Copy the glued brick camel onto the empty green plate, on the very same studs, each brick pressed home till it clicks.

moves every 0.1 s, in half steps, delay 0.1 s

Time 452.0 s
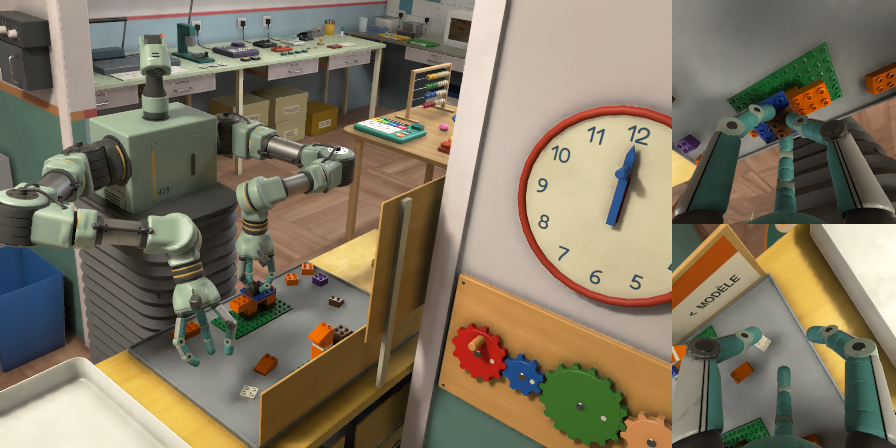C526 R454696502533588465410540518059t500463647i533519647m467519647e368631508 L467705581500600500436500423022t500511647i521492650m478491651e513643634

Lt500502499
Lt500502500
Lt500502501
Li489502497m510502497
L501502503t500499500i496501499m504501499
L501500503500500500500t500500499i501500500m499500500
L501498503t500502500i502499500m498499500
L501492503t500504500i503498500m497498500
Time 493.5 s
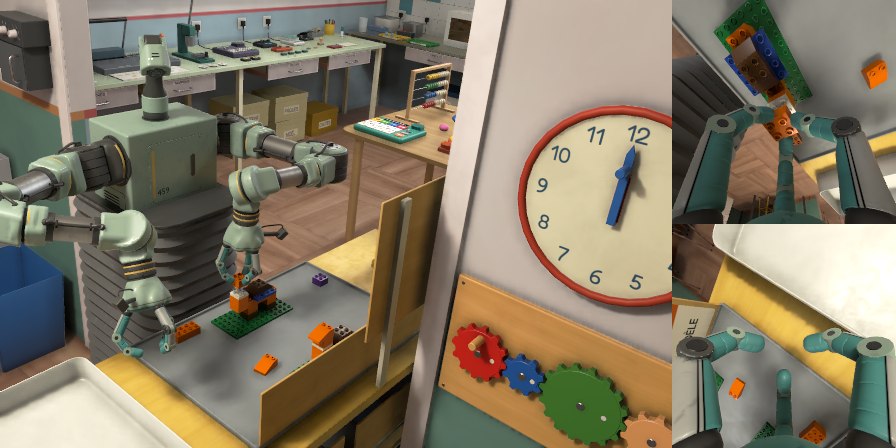C526 R429696499526588460431546557047t500468632i527516633m473515632e345631510 L460695572494600500574504433025t500516643i521491645m480491645e507639626

L498502503
hold
hold
hold
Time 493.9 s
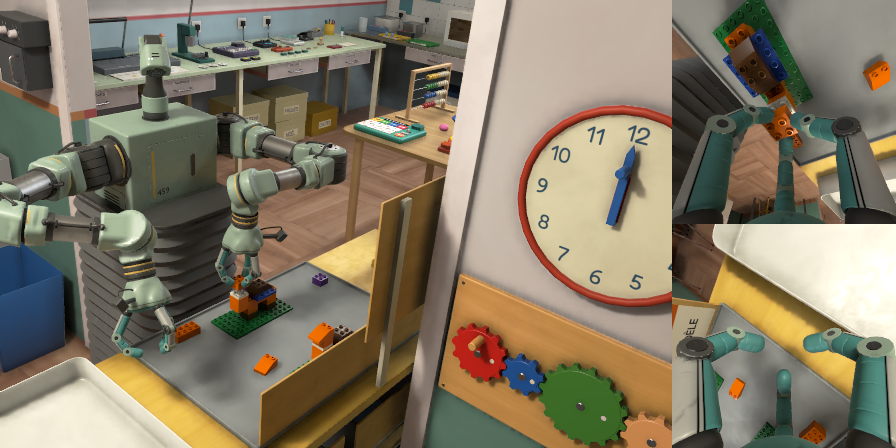C526 R428696499526588460431546557047t500468632i527516633m473515632e345631510 L460696572495600500574504433025t500516643i521491645m480491645e507639626

L501498503
hold
L501500503502500501500
L501502503505498503500
L501506503
L501508503506500502500t500492496m524506488
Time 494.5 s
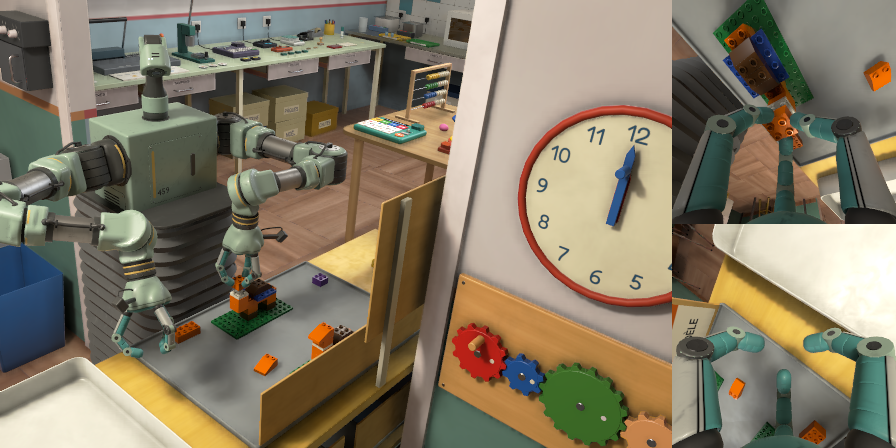C526 R428696499526588460431546557047t500468632i527516633m473515632e345631510 L460696572494600501574505433025t500516643i521491645m480491645e507639626

L501510503504500498500
L501510503
L499510502502500497500i475507487
L499510502502500497500
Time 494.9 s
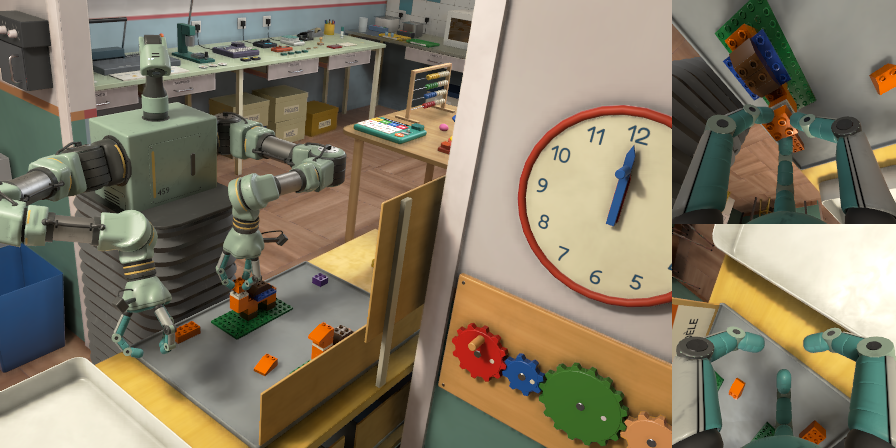C526 R428696499526588460431546557047t500468632i527516633m473515632e345631510 L460698572494600504574507433025t500516643i521491645m480491645e506640625

L499512502
L499514502501500498500
L501514503
Lt500493497
